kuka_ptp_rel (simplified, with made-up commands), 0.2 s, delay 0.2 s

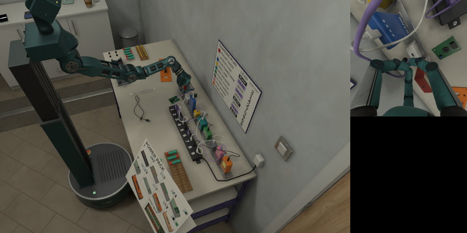R joints -5 51 46 -46 -69 -102, 726 -33 105, 28 -10 -95, -44 87 -22, 1, tips 0 -7 137, 9 5 153, -9 5 137. Torso joints 700. Base. Camera 221 -1145 1298, 22 60 -77, 94 -34 1

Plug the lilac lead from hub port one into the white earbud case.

PTP_REL {A1 -0.01, A2 0.29, A3 1.82, A4 0.45, A5 -1.50, A6 -1.56}
GRIP(0.0)
SET_torso({t1 -12.1})
